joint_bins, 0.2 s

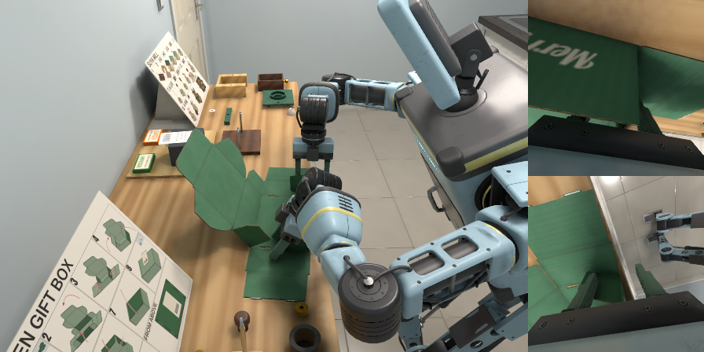R joints 104 50 -71 128 88 -95 -7, 400 -184 46, 2 11 -99, -99 12 0, 67. L joints 107 27 -85 115 52 -88 80, 514 55 18, 49 -6 -87, 13 99 0, 59. Torso joints 388. Base. Camera 521 814 729, 1 -83 -56, -100 1 -4

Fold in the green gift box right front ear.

133 101 122 117 125 118 144 144 128 128 128 128 128 128 128 138 128 128 128 128
